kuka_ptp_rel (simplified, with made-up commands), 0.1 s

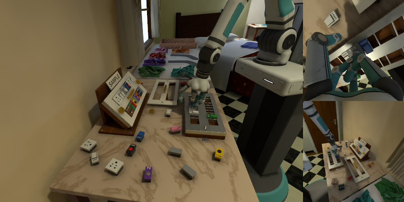R joints -7 19 135 -19 16 -136, 469 30 862, 19 -7 -98, -92 33 -20, 44, tips 0 -59 147, -20 7 91, 9 13 146, -9 13 148, 14 4 117. Torso joints 669. Base. Camera 779 683 1294, -13 -85 -51, -98 17 -5

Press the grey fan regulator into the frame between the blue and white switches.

PTP_REL {A1 -0.17, A2 1.21, A3 0.28, A4 -2.24, A5 -1.34, A6 2.47}
GRIP(44.2)
